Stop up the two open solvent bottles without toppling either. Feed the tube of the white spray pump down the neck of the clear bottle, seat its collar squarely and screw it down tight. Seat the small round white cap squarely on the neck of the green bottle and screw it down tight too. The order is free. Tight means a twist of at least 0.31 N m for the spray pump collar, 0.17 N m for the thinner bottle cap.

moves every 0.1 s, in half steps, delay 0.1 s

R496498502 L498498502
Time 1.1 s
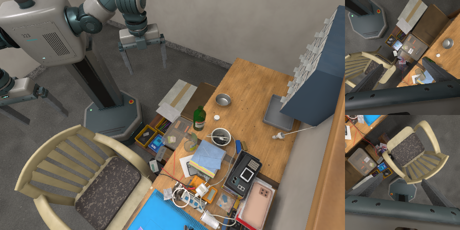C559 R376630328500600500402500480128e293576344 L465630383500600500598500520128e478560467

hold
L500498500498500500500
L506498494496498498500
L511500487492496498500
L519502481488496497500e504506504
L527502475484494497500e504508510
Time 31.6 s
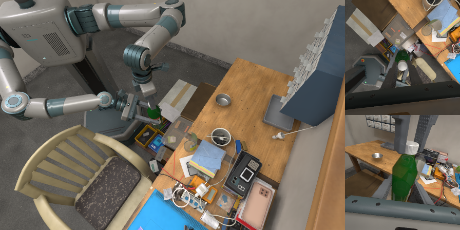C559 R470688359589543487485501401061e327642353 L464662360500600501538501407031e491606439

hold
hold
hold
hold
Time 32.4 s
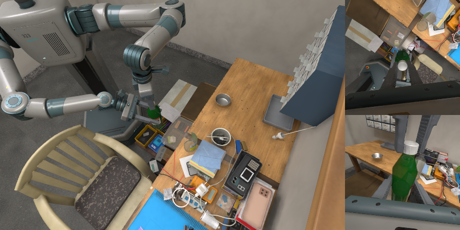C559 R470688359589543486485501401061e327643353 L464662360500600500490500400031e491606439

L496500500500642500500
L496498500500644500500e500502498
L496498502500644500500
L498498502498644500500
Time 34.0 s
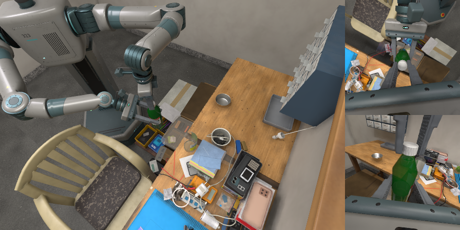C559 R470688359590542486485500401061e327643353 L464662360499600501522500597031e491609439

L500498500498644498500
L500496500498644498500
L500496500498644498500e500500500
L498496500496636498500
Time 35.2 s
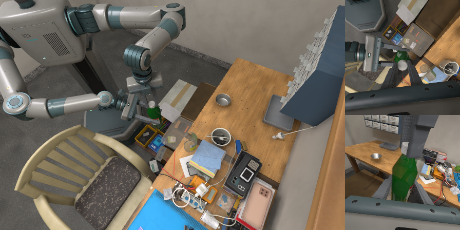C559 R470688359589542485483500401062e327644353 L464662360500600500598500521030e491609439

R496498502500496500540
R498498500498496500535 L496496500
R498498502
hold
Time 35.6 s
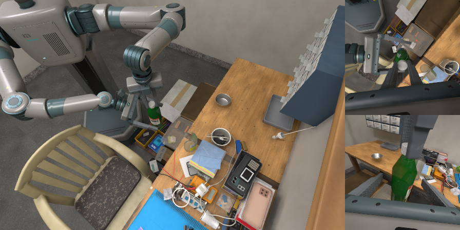C559 R470688359590542486485500401128e327643353 L464662360500600500598500519030e491609439

R496498504500500500500
R496498502
L504496502
Re502508504 L514496499500498500500
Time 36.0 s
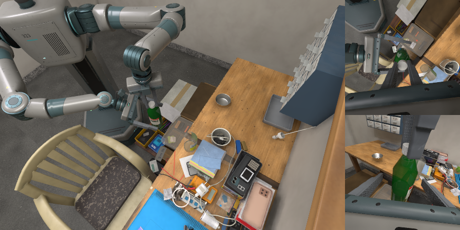C559 R469688359590542486485500401128e327643353 L465662360500600500598500519030e491609439

R492496502 L534496496500496500500
R484492505e488518499 L558496493500494500500
R472484505e478516491 L582496490500490500500
R460478508 L601498487500486500500
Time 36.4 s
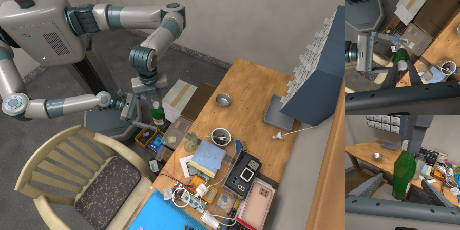C559 R467687360590542486485500401128e324645353 L475662358499600501597501523030e492610440

R448474509 L613502486500482498500
R442472511 L619508486498478498500
R438470511 L622516488498474496500
R438470511 L624522490498470498500
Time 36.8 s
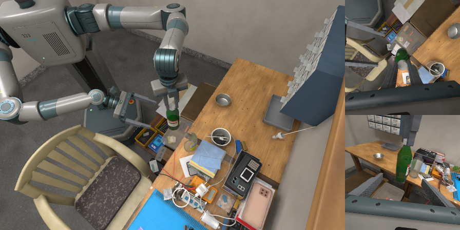C559 R458682361590542486485500401128e317645348 L494665356499600500594501535030e492611440

R439468513 L620528492500468496500
R438470511 L608532493500470498500
R440470511 L586536496500474496500
R444472511 L558538497500482496500
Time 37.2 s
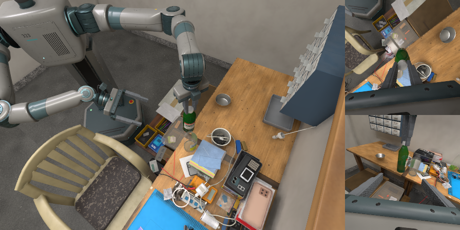C559 R448678362590542486485500401128e308644344 L512671355499600500587501550030e491612437

R452476508 L532538498
R464482508 L514534499
R476488505 L504526502
L500516502
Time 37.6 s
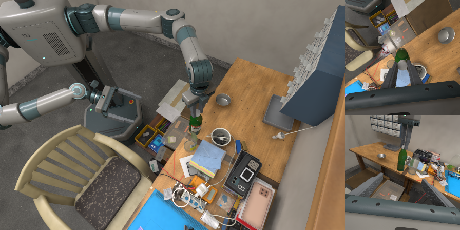C559 R443675363590542486485500401128e303643342 L515677354500600500585499552030e491614436

L498506502
hold
hold
hold
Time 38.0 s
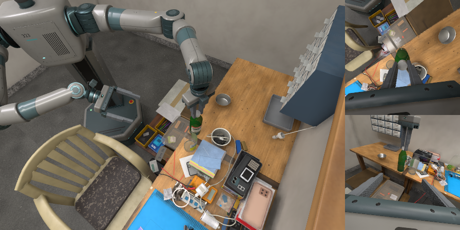C559 R442675363590542486485500401128e303642342 L515677354500600500585500552030e491615436

R498492500 L498502500500498500516
R496482502
R492466500 L498496502
R488450501 L496482502e498490494
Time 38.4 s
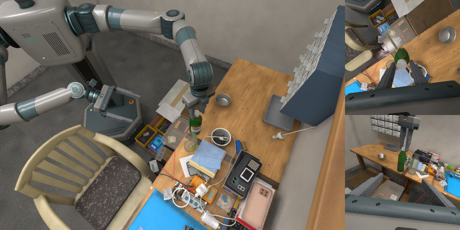C559 R442673363590542486485500401128e303641341 L515678354500600500585500553046e491615436

R486436501 L496452502e496478494
R484426501 L496428502500498500500
R484422503 L498426502500480500500
R484418501 L496438502500460500500
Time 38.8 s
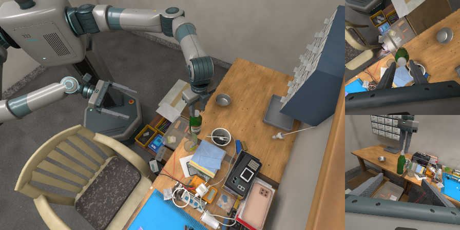C559 R440662363590542486485500401128e301632339 L515669354500600500583500555046e491611436

R484420501 L496440502500438500500
R482420501 L498430502498424500500
R482420501 L504412500496414500500
R482418501 L512402497490406500500
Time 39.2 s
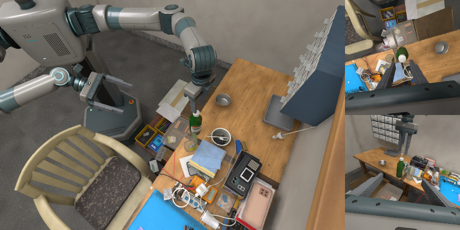C559 R437648363590542486485500401128e300621337 L515656354500600499550501586046e490608435

R484418501 L532404492480398503500
R484418501 L555414487468394506500
R484420503 L583432480453390512500
R484420503 L603444475439390517500
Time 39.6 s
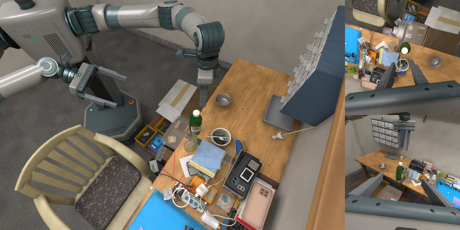C559 R435636363590542486485500401128e297610337 L523644352501599484500516599046e490604437

R484420501 L617450472427390526500
R482420501 L625452470422392534500e518524573
R482418501 L629450470418398544500e515522563
R482418501 L631448471416406552500
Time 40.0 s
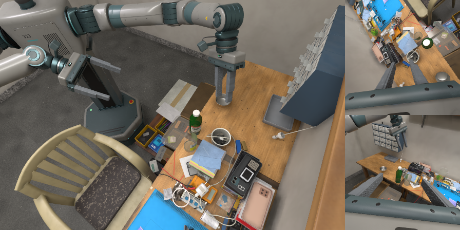C559 R433623363590542486485500401128e295599338 L543637347506585448440545566046e493607448

R482420501 L631446473415418560500
R482420501 L629448476417428564500
R484418501 L617450478423440566500
R484422501 L601456483431448566500
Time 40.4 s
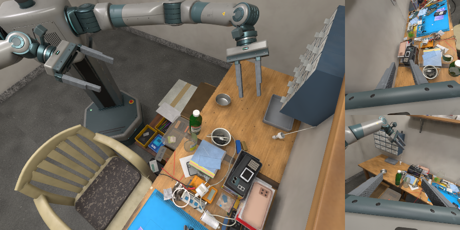C559 R431611362590542486485500401128e291588339 L564629342510557418407535513046e494611451

R484426501 L576466488445458561500
R484432501 L552476493459466554500
R486446501 L528484497476478537500
R490462500
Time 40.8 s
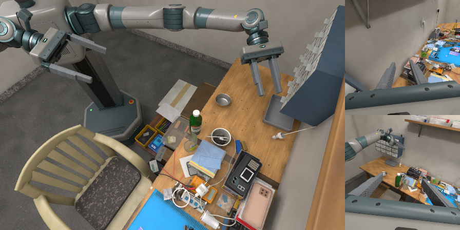C559 R429600362590542486485500401128e289580342 L575625340513537408401503488046e493613445

R494478502
R496490502
hold
hold
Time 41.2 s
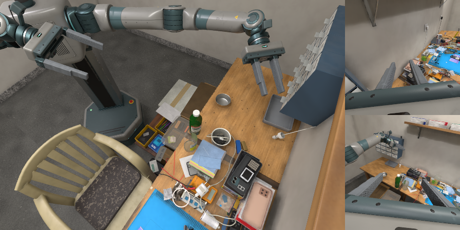C559 R428597362590542486485500401128e288578342 L575624340513536408401500486046e493613444

L494496504
R496502502 L494500504
R496508502e502508502 L494506504e497510488
R496518502e502518502 L494516502e497520484
R498528502e502530502 L494528502e497530484
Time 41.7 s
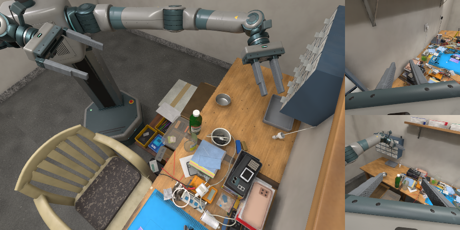C559 R428598362590542486485500401128e288579342 L575625340514536408401500486046e493615445

R498538502e504540502 L496536502e497540486
R498548502e504550500 L496546502e497548488
R496556502e504558498 L496554502498500500500e498556490
R496562502e504564496 L494560502e498558492
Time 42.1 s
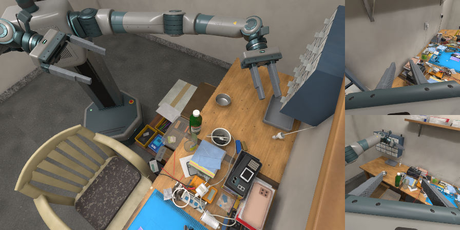C559 R428605362590542486485500401128e288587342 L575632340513536408401500486046e493622444

R496560502e504564498 L494560504e498558492
R498558502e504562498 L494558504e498558490
R498554502e504558500 L494554502e497556488
R498554502e504558500 L494552502e497556488
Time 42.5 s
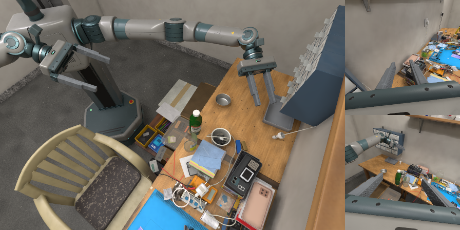C559 R428615362590542486485500401128e288596342 L575643340513536407401500486046e493632445

R496554502e504558500 L494552502e497556488
R496552502e504558500 L494550502e497554486
R496552502e504558500 L496552502e497556486
R496554502e504558500 L496552502e497556488
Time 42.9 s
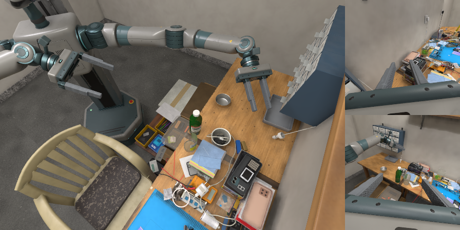C559 R428624362590542486485500401128e288606342 L575652340513536408401500486046e493641445

R498554502e504558500 L494552502e497556488
R498556502e504560500 L494554502e498556490
R498556502e504560500 L494554504e498558490
R496554502e504560500 L496552504e497558488
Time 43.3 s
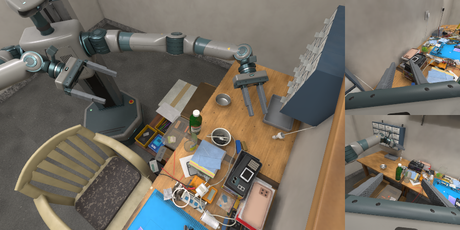C559 R428635362590542486485500401128e288615342 L575662340513536408401500486046e493650445

R496556502e504560500 L496554502e497558488
R496552502e504558500 L496552502e497556486
R498554502e504558500 L494554502e497556488
R498554502e504560500 L494554502e498558490
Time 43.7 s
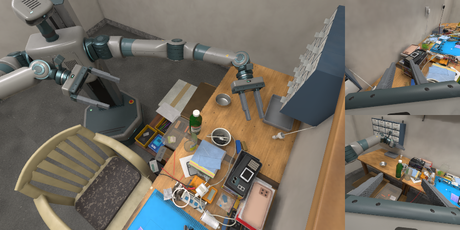C559 R428644362590542486485500401128e288624342 L575672340513536407401500486046e493659445

R498556502e504560500 L494556502e498558490
R498556502e504560500 L496554502e498558490
R498556502e504560500 L496552502e497556488
R496554502e504558500 L496550502e497556488
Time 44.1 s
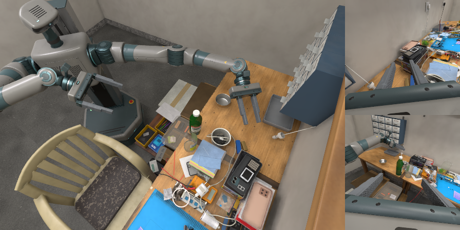C559 R428653362590542486485500401128e288634342 L575680340513536408401500486046e493669445

R496552502e504556500 L496550502e497556488
R496550502e502554500 L496548502e497554488
R498550502e504556500 L496550502e498554490
R498552502e504558500 L496552502e498554490
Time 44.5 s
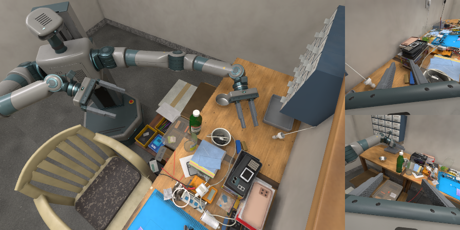C559 R428662362590542486485500401128e288643342 L575689340513536407401500486046e493678445

R498554502e504558500 L496554502e498556490
R498554502e504558500 L496552502e498556490
R498552502e502556500 L494548502e498556490
R498546502e502552502 L494544502e497552488
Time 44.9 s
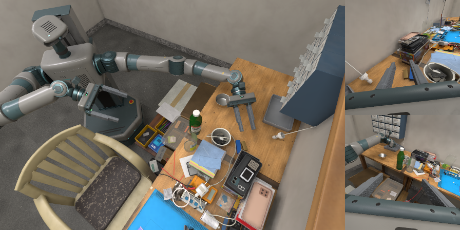C559 R428671362590542486485500401128e288652342 L575698340513536408401500486046e493687445

R498538502e502546504 L494536502e497546488
R498528502e502536502 L496526502e497536488
R498516502 L496514502
R496508502
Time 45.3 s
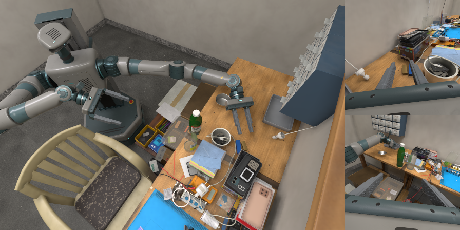C559 R428677362590542486485500401128e288658343 L575705340513536408401500486046e493693444

L496502502
hold
R498500500
hold
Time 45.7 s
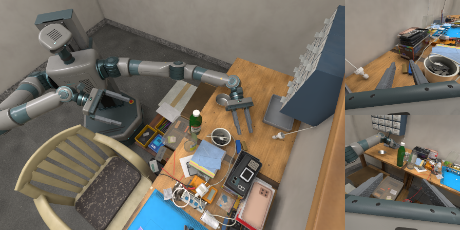C559 R428678362590542486485500401128e288658342 L575705340513536408401500486046e493694444

hold
R498498502 L500508498500498500485
L506522496500496500500
L511540489500494500500
L515554487500492500500
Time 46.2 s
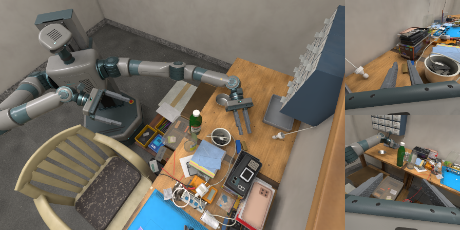C559 R428678362590542486485500401128e288658342 L576708339515536408401500484031e492695443

L513554487
L510548492
L502538496500498500500
L498528498
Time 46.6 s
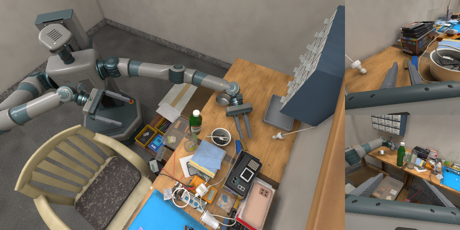C559 R428678362590542486485500401128e288658342 L579716337517536408402500482031e492698439

L492518500
L486508501
L482502499
L480498497
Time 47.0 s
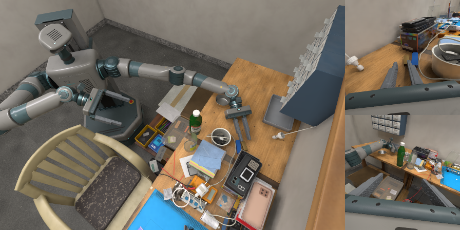C559 R428678362590542486485500401128e288658342 L578720337518536408402500481031e492700442

L484496493
L489498489
L493498484
L495496480
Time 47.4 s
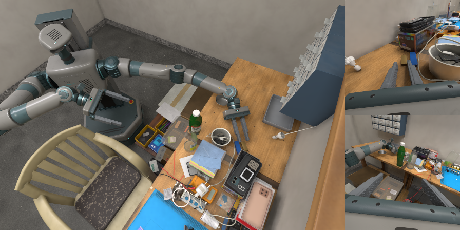C559 R428678362590542486485500401128e288658342 L576720335517536408402500481031e492701443

L495498486
L496498490
hold
hold
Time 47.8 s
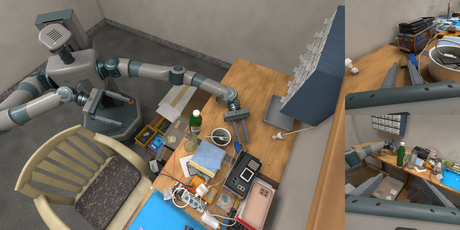C559 R428678362590542486485500401128e288658342 L576720333518536408402500481031e492701440

hold
hold
L496496500500500500469
hold
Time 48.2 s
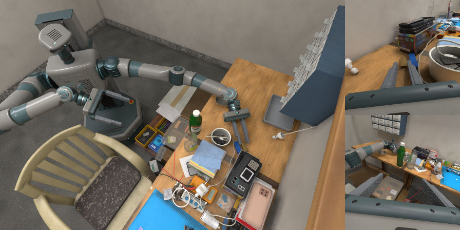C559 R428678362590542486485500401128e288658342 L576720333518536408402500481019e492701440

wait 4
L496496502
hold
L496490504
L498480506
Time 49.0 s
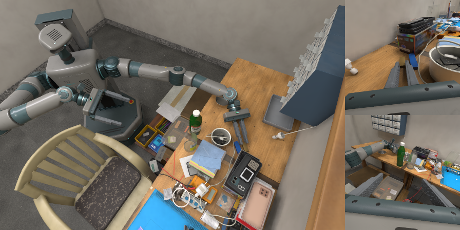C559 R428678362590542486485500401128e288658342 L576720333517536408402500481019e492701440

L502466510500498500500
L509454516500494500500
L521454527500486498500
L536460540498476496500
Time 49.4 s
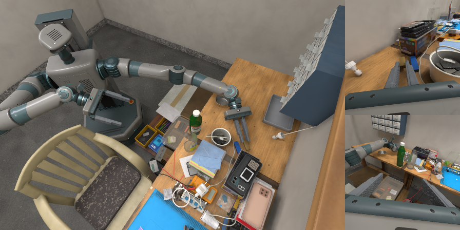C559 R428678362590542486485500401128e288658342 L578714335520536409402500478019e492698442

L547472552496466496500
L553482561496458496500
L555486567494454496500
L556486569494454496500
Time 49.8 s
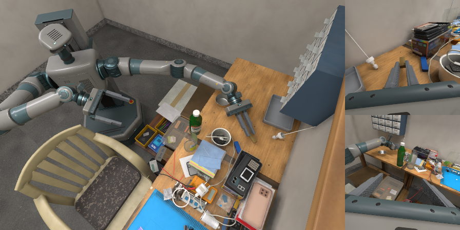C559 R428678362590542486485500401128e288658342 L588711345543534416411501455019e494698456

L554486569494454496500
L553488567494454496500
L553488567494454496500
L553488567494454496500
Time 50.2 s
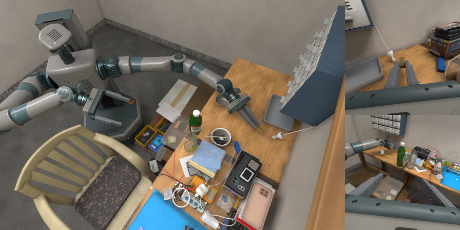C559 R428678362590542486485500401128e288658342 L596710355562531428424501436019e495697464

L553486567494454496500
L554486569494454494500
L557488563496458494500
L559492549496466496500
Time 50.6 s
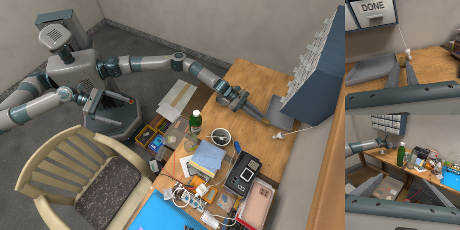C559 R428678362590542486485500401128e288658342 L605709366578528444442501419019e495697466

L562498529498478498500
L565504511
L560508499
L552512495
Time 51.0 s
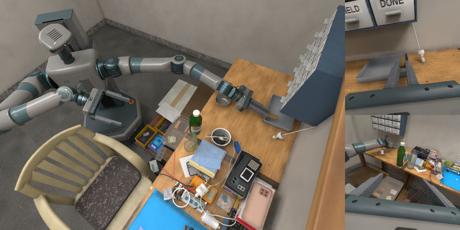C559 R428678362590542486485500401128e288658342 L617710369583527451450500414019e494697457

L536516496500498498500
L522518497
L508518496
L498514492
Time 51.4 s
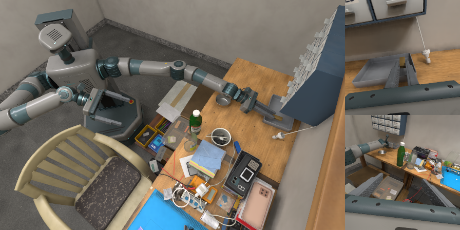C559 R428678362590542486485500401128e288658342 L621714368584526452450500413019e493698448

L489506487
L485500483
L483498481
L483496481
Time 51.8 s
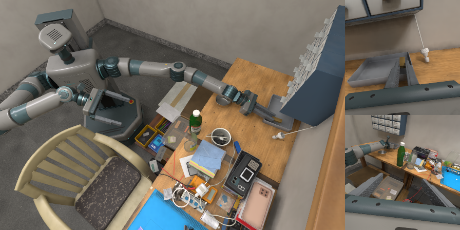C559 R428678362590542486485500401128e288658342 L620714365584526452450500413019e493699446

L483496483
L483496483
L483496483
L485496481
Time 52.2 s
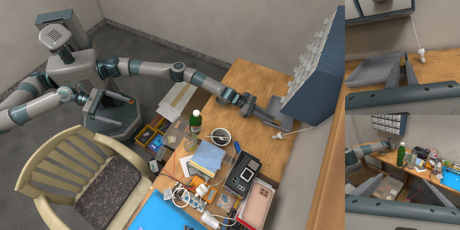C559 R428678362590542486485500401128e288658342 L618714362584526452450500413019e493699446

L485494483
L485492485
L486484493
Re504502502 L488474499e500488502
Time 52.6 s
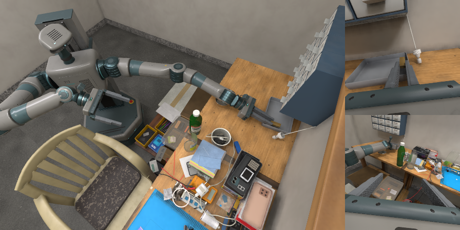C559 R428678362590542486485500401128e288658342 L616714359584526452450501413019e493699445

L490472506
L492474508
L494480508
hold
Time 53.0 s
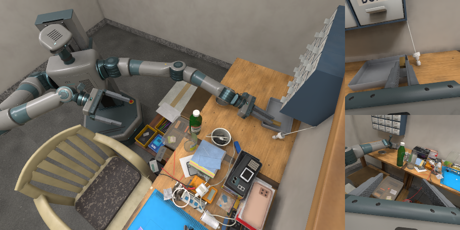C559 R428678362590542486485500401128e288658343 L615710360584526452450500413019e493697447

hold
hold
L494496500
L486496499500498500500
L474496499500498502500
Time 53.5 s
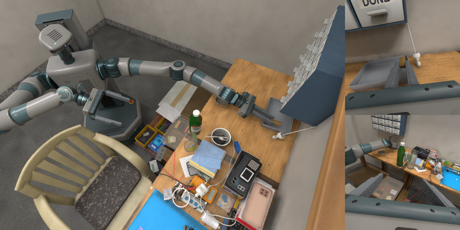C559 R428678362590542486485500401128e288658343 L615710360584526452450500413019e493697447

L458496498502496504500
L444494495502496504500
L439496487502498504500
L443500475502500504500
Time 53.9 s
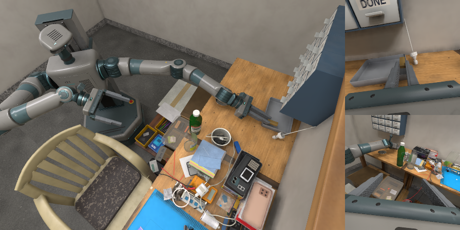C559 R428678362590542486485500401128e288658343 L607710359584528454452500412019e494697453

L452504458502506506500
L459510442502512506500
L467512436502514506500
L477514437502514504500
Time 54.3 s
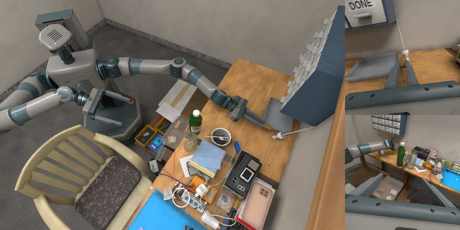C559 R428678362590542486485500401128e288658343 L601711352582531452449500414019e494697451

L492518450500510500500
L504520462498504496500
L517520475498498494500
L523516481496496494500
